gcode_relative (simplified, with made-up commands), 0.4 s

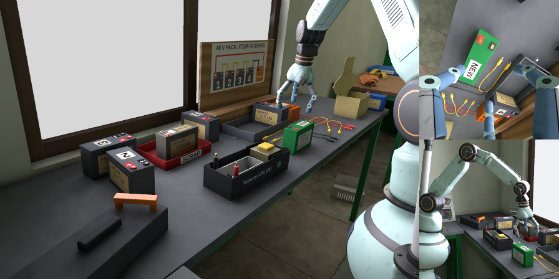R 455 -294 167, 12 -6 -99, 98 14 11, 96, tips 0 -56 147, 49 28 146, -49 28 146. Base. Camera -140 639 438, 69 -62 -37, -65 -76 4

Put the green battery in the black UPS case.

G91 G1 X-12.0 Y-22.9 Z-32.8 A2.9 B4.9 C0.2 S96.8
